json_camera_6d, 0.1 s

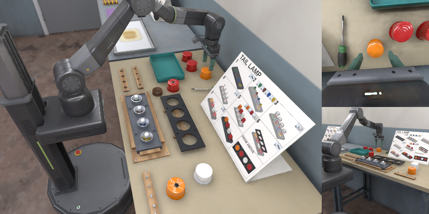R 248 -227 1231, 0 73 69, -25 -66 71, 76. Base. Camera 760, 0 -73 -69
{"arm": {"position": [0.248, -0.227, 1.231], "rotation": [-0.969, 0.167, -0.180, -0.245, -0.664, 0.706], "gripper": 0.076}, "base": [0.000, 0.000, 0.000]}

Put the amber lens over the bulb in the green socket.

{"arm": {"position": [0.247, -0.226, 1.230], "rotation": [-0.969, 0.167, -0.180, -0.245, -0.665, 0.706], "gripper": 0.076}, "base": [0.000, 0.000, 0.000]}
